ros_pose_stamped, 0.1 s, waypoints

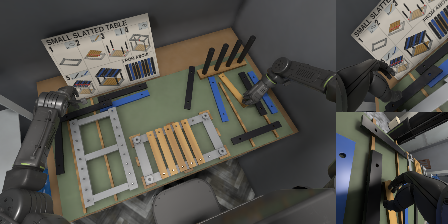R 458 -400 44, 37 16 -92, -66 74 -13, 27, tips 13 20 105, 20 60 106, 5 59 105, -8 34 56, -18 33 50. L 654 319 137, 0 0 -100, -100 0 0, 38, tips 13 -14 104, 20 -65 105, 6 -64 105, -9 -34 55, -19 -34 49. Base. Camera 211 103 847, 35 -15 -92, -35 -94 2
right_pose: {position: {x: 0.4584, y: -0.4002, z: 0.0441}, orientation: {x: -0.361, y: 0.910, z: 0.008, w: 0.206}}
right_gripper: {position: 0.0266}
right_thumb: {thumb_x: 0.0126, thumb_y: 0.0202, thumb_z: 0.1045}
right_index: {index_x: 0.0198, index_y: 0.0602, index_z: 0.1058}
right_middle: {middle_x: 0.0051, middle_y: 0.0585, middle_z: 0.1053}
right_ring: {ring_x: -0.0080, ring_y: 0.0339, ring_z: 0.0556}
right_little: {little_x: -0.0182, little_y: 0.0331, little_z: 0.0497}
left_pose: {position: {x: 0.6544, y: 0.3194, z: 0.1367}, orientation: {x: -0.705, y: 0.709, z: 0.000, w: 0.001}}
left_gripper: {position: 0.0382}
left_thumb: {thumb_x: 0.0131, thumb_y: -0.0137, thumb_z: 0.1045}
left_index: {index_x: 0.0205, index_y: -0.0646, index_z: 0.1053}
left_middle: {middle_x: 0.0055, middle_y: -0.0643, middle_z: 0.1049}
left_ring: {ring_x: -0.0085, ring_y: -0.0342, ring_z: 0.0553}
left_little: {little_x: -0.0185, little_y: -0.0335, little_z: 0.0492}
base: {forward: 0.0000, left: 0.0000, turn_left: 0.000}

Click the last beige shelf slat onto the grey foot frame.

right_pose: {position: {x: 0.4580, y: -0.4027, z: 0.0412}, orientation: {x: -0.361, y: 0.911, z: 0.005, w: 0.200}}
right_gripper: {position: 0.0255}
right_thumb: {thumb_x: 0.0125, thumb_y: 0.0199, thumb_z: 0.1047}
right_index: {index_x: 0.0208, index_y: 0.0559, index_z: 0.1051}
right_middle: {middle_x: 0.0051, middle_y: 0.0587, middle_z: 0.1054}
right_ring: {ring_x: -0.0081, ring_y: 0.0334, ring_z: 0.0551}
right_little: {little_x: -0.0179, little_y: 0.0331, little_z: 0.0490}
left_pose: {position: {x: 0.6541, y: 0.3178, z: 0.1373}, orientation: {x: -0.706, y: 0.708, z: -0.003, w: 0.001}}
left_gripper: {position: 0.0379}
left_thumb: {thumb_x: 0.0132, thumb_y: -0.0136, thumb_z: 0.1045}
left_index: {index_x: 0.0205, index_y: -0.0647, index_z: 0.1053}
left_middle: {middle_x: 0.0055, middle_y: -0.0644, middle_z: 0.1049}
left_ring: {ring_x: -0.0083, ring_y: -0.0344, ring_z: 0.0553}
left_little: {little_x: -0.0184, little_y: -0.0335, little_z: 0.0490}
base: {forward: -0.0001, left: -0.0002, turn_left: 0.000}
